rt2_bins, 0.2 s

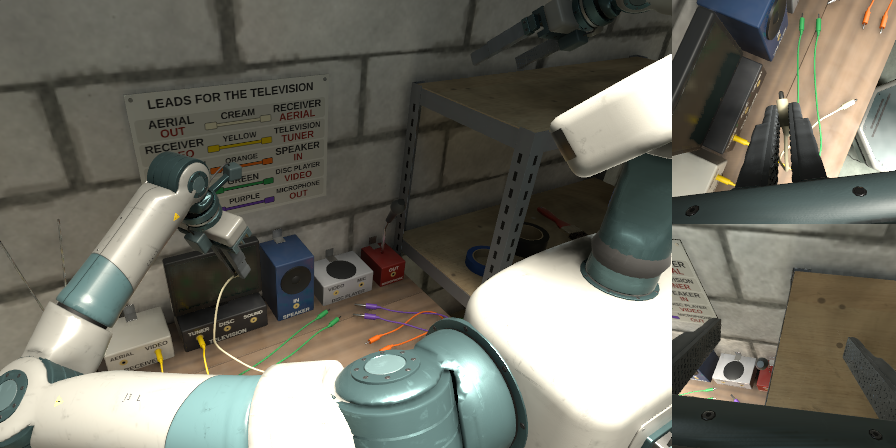R 551 -329 621, 79 14 -59, 7 -99 -14, 128. L 590 221 267, 21 -36 -91, -86 -51 0, 11. Base. Camera -127 425 817, 74 -43 -52, -48 -87 3

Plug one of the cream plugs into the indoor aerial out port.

0 128 128 128 128 128 128 0 134 140 147 128 127 157 255 128 128 128
